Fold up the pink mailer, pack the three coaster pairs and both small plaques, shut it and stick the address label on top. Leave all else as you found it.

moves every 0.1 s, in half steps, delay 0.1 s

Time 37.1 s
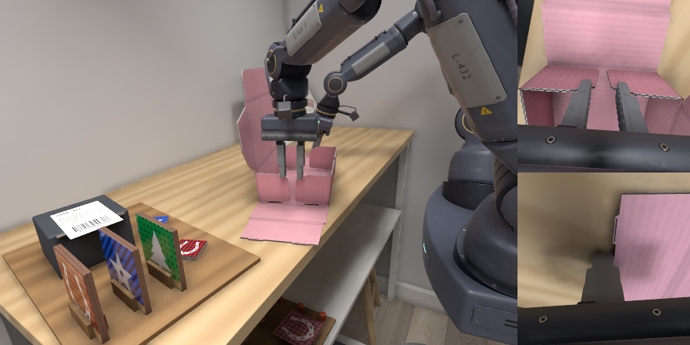C520 R538579508468594510484505401000e617480489 L511564413499600501404499529025e540476345

R503496491447554525500
R502496492432542518500
R499492491434518516500
R496486488439502518500
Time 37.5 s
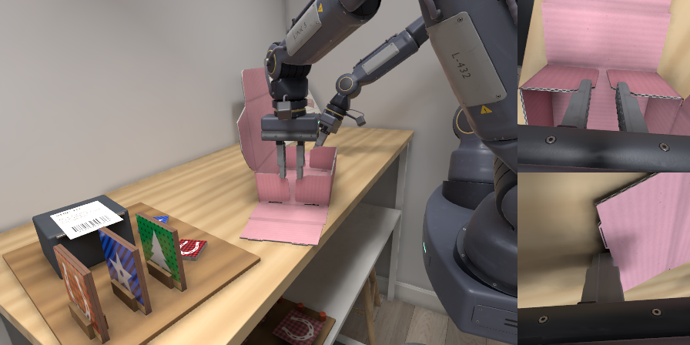C520 R539579507451587489459467415000e627481493 L511564413499600501404499528025e539476345

R495478486445498516500
R493470483453498516500
R490466478463498513500
R488462472481496511500
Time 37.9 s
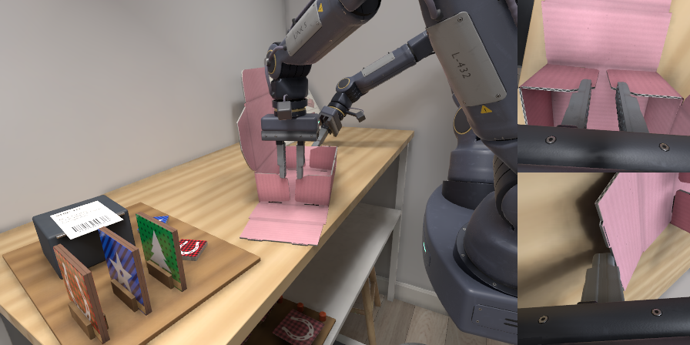C520 R538573505442569457466431436000e636494505 L511564413499600501404499528025e539476345

R486458469496494508500
R489448466509492503500
R488444465520492498500
R487440460534492496500
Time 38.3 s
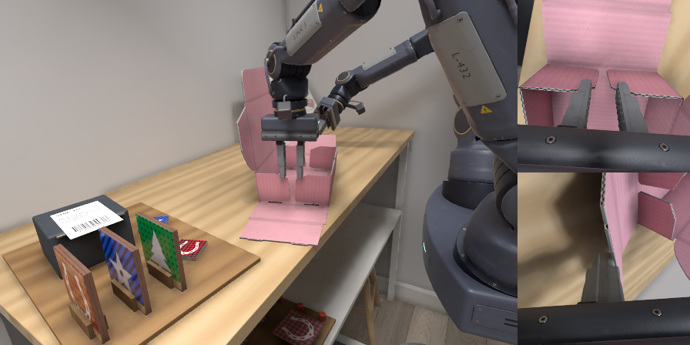C520 R536564500442568455471431433000e636492503 L511564413499600501404499528025e539476345

R487444456542492493530
R489454459546492493500
R489464464543490492540
R488470462534494493540
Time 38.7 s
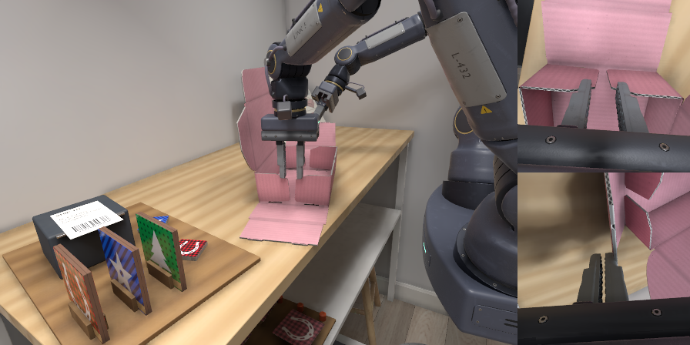C520 R533553491448582477474459413017e634476486 L511564413499600501404499528025e539476345

R484480455524498496540
R483494446518500498532
R482508439514500500500
R479514434514502503500
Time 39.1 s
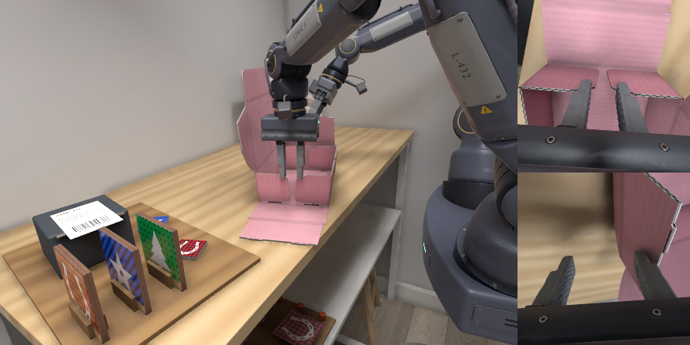C520 R529551481449586489474472408064e632472480 L511564413499600501404499528025e539476345

R477514428518504505500
R480518436521502502500
R485526450520500498500
R491536465518500495500
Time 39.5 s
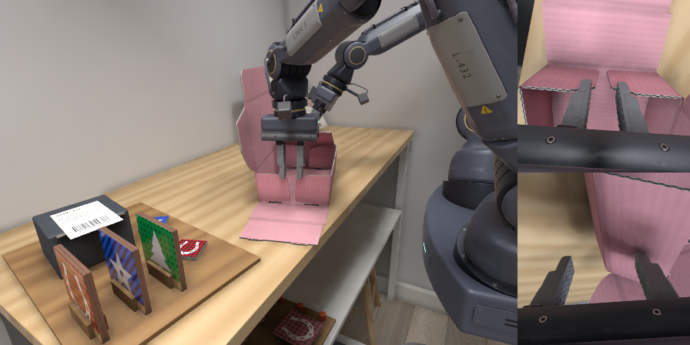C520 R526555469448585501472485405063e626471478 L511564413499600501404499528025e539476345

R495540475518500495500e456508506
R497536485518498495500e460508506
R498532494517498493500
R499520498511500495500
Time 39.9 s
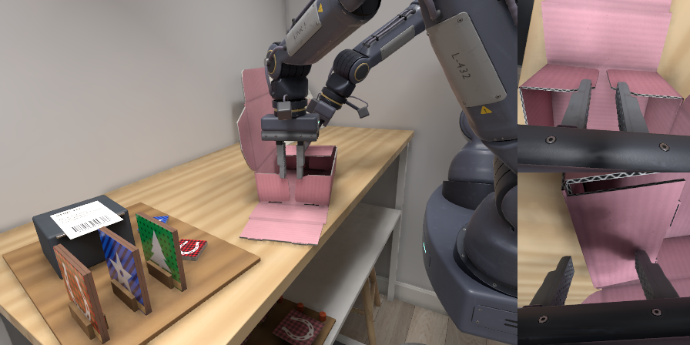C520 R525563465451586512473498404064e617472478 L511564413499600501404499528025e539476345

hold
hold
hold
R498508497500500500489
